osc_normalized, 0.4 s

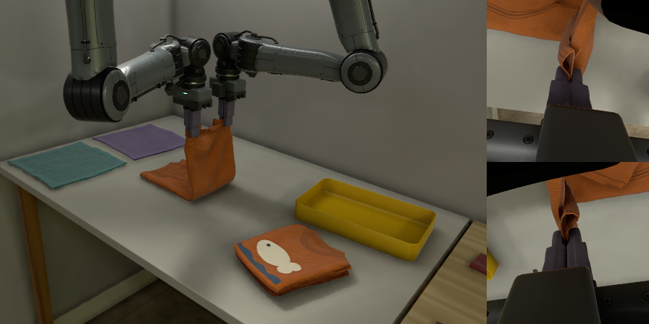R 235 -142 200, -1 0 -100, 93 36 -1, 6. L 194 -21 197, -1 -1 -100, -93 -36 1, 4. Base. Camera -835 440 612, 78 -47 -40, -49 -87 6

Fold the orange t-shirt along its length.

[0.178, 0.063, -0.030, -0.025, 0.038, 0.001, 0.86, 0.181, 0.063, -0.010, -0.010, 0.042, 0.000, 1.00, 0.000, 0.000, 0.000]
